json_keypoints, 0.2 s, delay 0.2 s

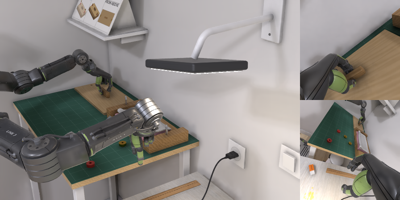R 440 -418 142, 0 1 -100, 34 94 1, 46, tips 15 16 125, 23 77 126, 6 77 125, -10 41 66, -21 39 60. L 676 362 31, -1 0 -100, -100 0 1, 13, tips 15 -32 124, 24 -59 125, 6 -59 125, -9 -40 61, -20 -39 56. Base. Camera -64 -1379 805, 46 79 -40, 86 -51 -3
{"right": {"points": [439.8, -419.2, 262.2, 428.8, -448.8, 141.8, 451.3, -386.4, 142.7], "thumb": [14.9, 16.1, 124.6], "index": [23.2, 77.4, 125.6], "middle": [6.4, 77.4, 125.3], "ring": [-10.1, 40.5, 66.2], "little": [-21.4, 39.2, 59.7]}, "left": {"points": [676.3, 362.1, 150.5, 659.3, 361.8, 30.6, 691.9, 361.8, 30.4], "thumb": [15.5, -31.9, 123.8], "index": [23.6, -59.5, 125.0], "middle": [6.2, -59.5, 125.1], "ring": [-9.4, -40.3, 61.2], "little": [-20.5, -39.1, 55.5]}, "base": [0.0, 0.0, 0.000]}

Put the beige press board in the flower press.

{"right": {"points": [439.6, -419.3, 262.2, 428.7, -448.9, 141.8, 451.2, -386.5, 142.7], "thumb": [15.0, 15.8, 124.6], "index": [23.3, 77.3, 125.6], "middle": [6.4, 77.3, 125.5], "ring": [-10.2, 40.9, 66.2], "little": [-20.6, 39.2, 59.7]}, "left": {"points": [675.7, 362.4, 165.9, 664.9, 362.1, 45.9, 684.9, 362.1, 45.8], "thumb": [17.5, -52.1, 116.2], "index": [21.7, -48.7, 121.2], "middle": [5.5, -48.4, 120.3], "ring": [-10.0, -40.8, 57.9], "little": [-20.7, -39.7, 53.2]}, "base": [-0.1, 0.0, 0.000]}
